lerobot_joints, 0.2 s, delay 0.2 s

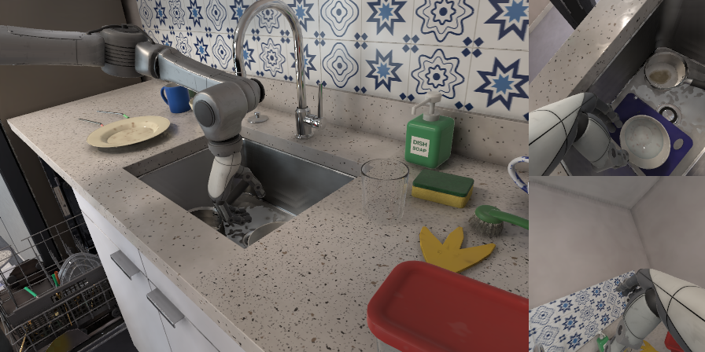R joints 98 51 -49 134 -142 87 -45, 519 53 1418, 50 76 -41, 84 -33 42, 104, tips 9 -10 133, 25 112 135, 7 113 135, -11 113 131. L joints 61 52 -70 76 -101 76 67, 656 283 906, 53 31 -79, 68 40 62, 40, tips 14 -23 134, 25 -79 136, 6 -79 136, -11 -80 131. Torso joints 805. Camera 769 -422 1345, -9 88 -47, 99 5 -11
{"right_j1.pos": 97.8, "right_j2.pos": 50.8, "right_j3.pos": -48.6, "right_j4.pos": 134.1, "right_j5.pos": -142.3, "right_j6.pos": 86.9, "right_j7.pos": -45.4, "right_grip.pos": 100, "right_thumb_x.pos": 8.8, "right_thumb_y.pos": -9.9, "right_thumb_z.pos": 133.1, "right_index_x.pos": 24.9, "right_index_y.pos": 112.2, "right_index_z.pos": 134.9, "right_middle_x.pos": 6.5, "right_middle_y.pos": 112.7, "right_middle_z.pos": 135.4, "right_ring_x.pos": -11.4, "right_ring_y.pos": 113.1, "right_ring_z.pos": 131.4, "left_j1.pos": 61.2, "left_j2.pos": 51.7, "left_j3.pos": -69.6, "left_j4.pos": 76.3, "left_j5.pos": -100.7, "left_j6.pos": 76.2, "left_j7.pos": 66.8, "left_grip.pos": 39, "left_thumb_x.pos": 14.0, "left_thumb_y.pos": -22.6, "left_thumb_z.pos": 134.4, "left_index_x.pos": 24.8, "left_index_y.pos": -78.6, "left_index_z.pos": 135.7, "left_middle_x.pos": 6.4, "left_middle_y.pos": -79.0, "left_middle_z.pos": 135.6, "left_ring_x.pos": -11.1, "left_ring_y.pos": -79.6, "left_ring_z.pos": 131.4, "t1.pos": 804.7}

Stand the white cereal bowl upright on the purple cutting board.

{"right_j1.pos": 97.9, "right_j2.pos": 50.8, "right_j3.pos": -48.6, "right_j4.pos": 134.1, "right_j5.pos": -142.3, "right_j6.pos": 86.9, "right_j7.pos": -45.5, "right_grip.pos": 100, "right_thumb_x.pos": 8.8, "right_thumb_y.pos": -9.9, "right_thumb_z.pos": 133.1, "right_index_x.pos": 24.9, "right_index_y.pos": 112.2, "right_index_z.pos": 134.9, "right_middle_x.pos": 6.5, "right_middle_y.pos": 112.7, "right_middle_z.pos": 135.4, "right_ring_x.pos": -11.4, "right_ring_y.pos": 113.0, "right_ring_z.pos": 131.4, "left_j1.pos": 68.0, "left_j2.pos": 53.4, "left_j3.pos": -67.2, "left_j4.pos": 76.2, "left_j5.pos": -96.4, "left_j6.pos": 83.8, "left_j7.pos": 66.2, "left_grip.pos": 39, "left_thumb_x.pos": 14.4, "left_thumb_y.pos": -22.7, "left_thumb_z.pos": 134.5, "left_index_x.pos": 24.8, "left_index_y.pos": -78.6, "left_index_z.pos": 135.7, "left_middle_x.pos": 6.4, "left_middle_y.pos": -79.6, "left_middle_z.pos": 135.6, "left_ring_x.pos": -11.0, "left_ring_y.pos": -79.3, "left_ring_z.pos": 130.8, "t1.pos": 804.6}
